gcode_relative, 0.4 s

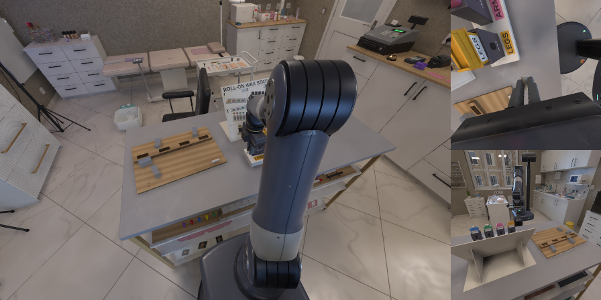R 447 -130 1036, 1 1 -100, -100 -5 -1, 11. Base. Head -18 48. Camera 16 128 1575, 64 -21 -74, -32 -95 0

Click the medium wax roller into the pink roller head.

G91 G1 X23.1 Y-93.0 Z40.6 A-0.2 B0.0 C-1.2 S0.0
